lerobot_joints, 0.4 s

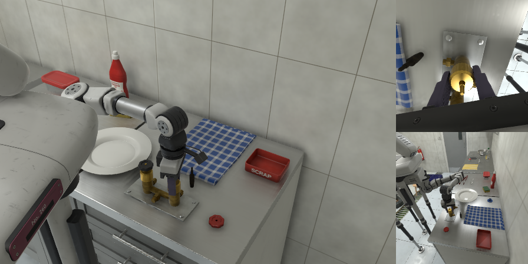R joints -13 97 74 129 74 98 152, 456 -284 78, 0 0 -100, -100 0 0, 37. Torso joints 579. Base. Camera -333 -499 841, 80 15 -57, 19 -98 1
{"j1.pos": -12.6, "j2.pos": 97.3, "j3.pos": 74.1, "j4.pos": 128.9, "j5.pos": 74.2, "j6.pos": 97.6, "j7.pos": 151.8, "grip.pos": 34, "t1.pos": 578.7, "forward.pos": 0.0, "left.pos": 0.0, "turn_left.pos": 0.0}

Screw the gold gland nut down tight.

{"j1.pos": -13.2, "j2.pos": 97.5, "j3.pos": 74.2, "j4.pos": 129.0, "j5.pos": 74.0, "j6.pos": 96.9, "j7.pos": 147.5, "grip.pos": 43, "t1.pos": 578.8, "forward.pos": 0.2, "left.pos": -0.1, "turn_left.pos": 0.0}
